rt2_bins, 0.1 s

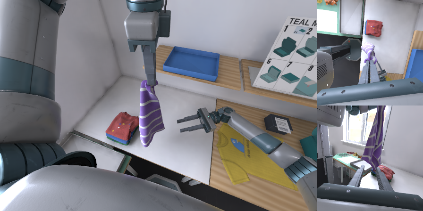R 446 2 1033, -49 86 -13, 87 49 1, 44. L 375 126 1378, 4 0 -100, 98 22 4, 3. Base. Head 18 52. Camera 127 23 1598, 58 19 -79, 31 -95 0

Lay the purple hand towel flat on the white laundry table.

0 128 130 128 131 130 127 167 127 128 128 128 128 127 255 128 128 128 128 128
